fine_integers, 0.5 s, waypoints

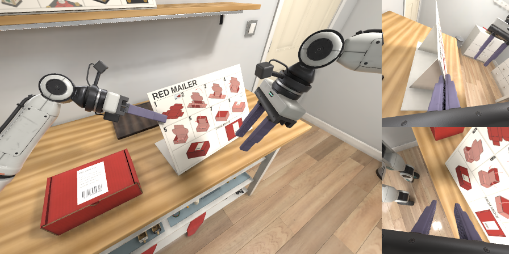R 459 -153 169, 0 34 -94, 100 0 0, 45. L 534 93 189, 23 -82 -52, -70 -51 50, 3. Base. Head 0 42. Camera 154 0 494, 74 0 -67, 0 -100 0
45927,-15313,16884,-20319,-20287,-3560,4452,53424,9305,18906,20815,-7261,7093,266,0,0,0,1,7325

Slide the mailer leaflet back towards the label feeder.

45916,-15300,16895,-20404,-20302,-3554,4452,51223,13304,18906,20788,-7337,7060,14,-7,-1,0,27,7311
